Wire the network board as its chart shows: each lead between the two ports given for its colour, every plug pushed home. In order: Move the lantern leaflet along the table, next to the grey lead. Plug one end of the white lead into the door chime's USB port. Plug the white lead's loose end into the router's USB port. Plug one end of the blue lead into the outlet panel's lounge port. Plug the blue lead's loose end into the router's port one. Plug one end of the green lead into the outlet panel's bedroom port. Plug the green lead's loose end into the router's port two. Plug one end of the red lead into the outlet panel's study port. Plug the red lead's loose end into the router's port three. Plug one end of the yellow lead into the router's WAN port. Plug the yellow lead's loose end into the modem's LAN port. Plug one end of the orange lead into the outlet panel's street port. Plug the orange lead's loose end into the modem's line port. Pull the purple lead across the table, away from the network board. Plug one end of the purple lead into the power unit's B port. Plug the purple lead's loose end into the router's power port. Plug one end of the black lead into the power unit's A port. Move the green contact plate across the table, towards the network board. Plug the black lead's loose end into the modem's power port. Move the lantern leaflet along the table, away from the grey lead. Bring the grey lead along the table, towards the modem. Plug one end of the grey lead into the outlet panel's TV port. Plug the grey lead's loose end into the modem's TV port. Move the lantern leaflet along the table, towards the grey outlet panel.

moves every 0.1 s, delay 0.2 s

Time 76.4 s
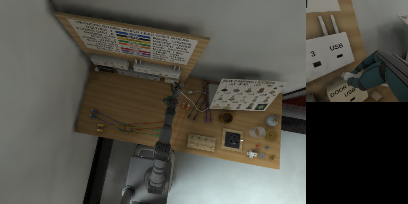C578 R541801345473537589590476537004t514528604i514551606m506538553e515741237

R503505496498518503500
R502508494496517504500t506518493i496481491
R500511492494517504500
R499514490493517505500t508517494i500483493
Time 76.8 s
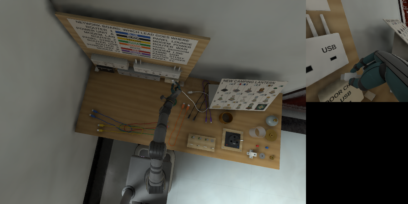C578 R543802345490537592596479518003t510529604i518551606m506538553e509742238

R496516488492516506500t505519493i503482493
R495518487491515507500t502520492
R492519486490514507500
R490521486489513507500
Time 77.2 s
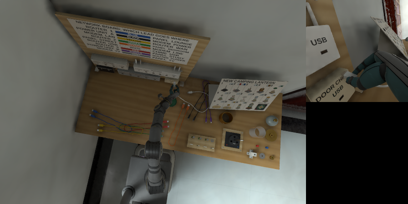C578 R543807341505544590599486501004t517528605i513551605m506538553e504743238

R488522487489512508500t499518493
R488522491489511509500
R489520502489509508500t498513496i502486495
R492517513491507507500t498508498i502491497
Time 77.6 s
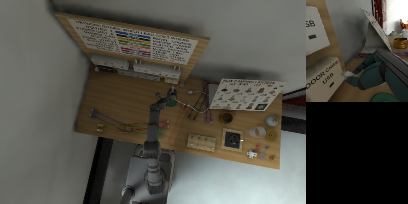C578 R540814337513555582599494488003t517529604i513551605m506538553e502743239

R497511522494504505500
R501505523
R503501517i501491497
hold
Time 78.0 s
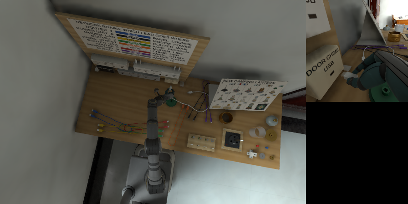C578 R537820341515564575598500481005t515528605i513551605m506538553e504748242

hold
hold
hold
hold
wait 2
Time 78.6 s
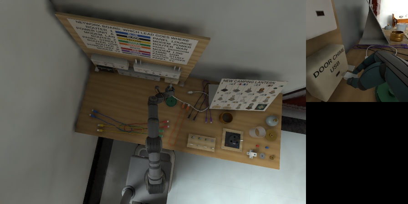C578 R538820344515564575598500481005t514528605i513551605m506538553e505752245

hold
hold
hold
hold
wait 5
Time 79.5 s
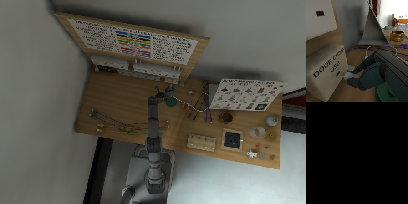C578 R538820344515564575598500481005t514528605i513551605m506538553e505752245

hold
hold
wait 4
R500500503
R500500507
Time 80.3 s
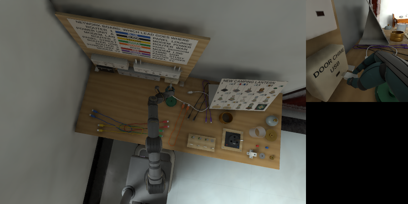C578 R538820344515564575598500481005t514528605i513551605m506538553e505752245

R500500508
hold
R501499503
R501499503
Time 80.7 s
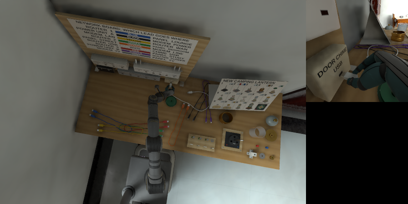C578 R538820346515564575598500481005t514528605i513551605m506538553e505754245

R501499503
R501499503
R501498503
R502498504t501511496i502490497
